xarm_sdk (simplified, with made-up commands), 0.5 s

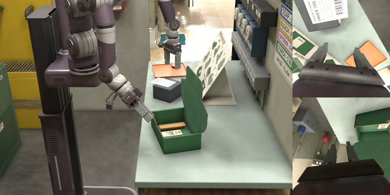R 335 -385 192, 68 -23 -70, 0 95 -31, 33. L 415 306 130, -1 -1 -100, -61 80 0, 81. Base. Camera 435 -1665 909, -8 89 -44, 100 7 -3
right.set_servo_cartesian([335.0, -384.5, 192.4, -156.2, 39.9, -164.1])
right.set_gripper_position(297)
left.set_servo_cartesian([415.0, 305.7, 130.3, -179.8, -1.0, -142.7])
left.set_gripper_position(732)
base.move(0.0, 0.0, 0.0)

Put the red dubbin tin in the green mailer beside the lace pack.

right.set_servo_cartesian([334.9, -384.3, 192.5, -156.2, 39.9, -164.2])
left.set_servo_cartesian([428.6, 434.0, 127.9, -180.3, -0.4, -136.1])
base.move(0.1, 0.2, 0.0)
